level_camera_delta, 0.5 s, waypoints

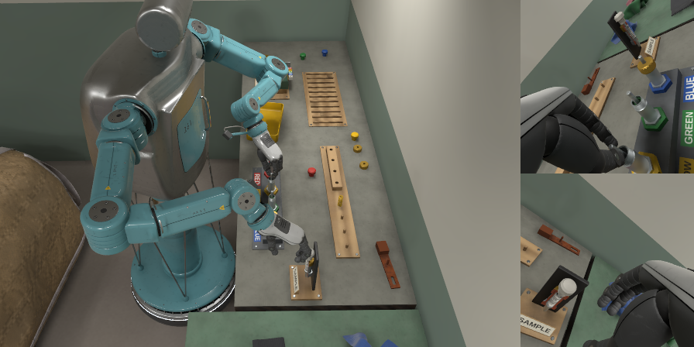R 56 937 662, 0 100 0, 97 0 -25, 42, tips 15 18 124, 24 75 126, 7 76 125. L 25 1032 1033, 7 100 -7, -72 10 68, 0, tips 15 -37 125, 16 -58 126, 7 -44 64. Base. Camera 1139, -1 71 71, 100 1 0

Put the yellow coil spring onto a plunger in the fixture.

R500500500500500500501t500500500m500500500 L533452492500498501517t500513500i499488500m500501507 B500500500
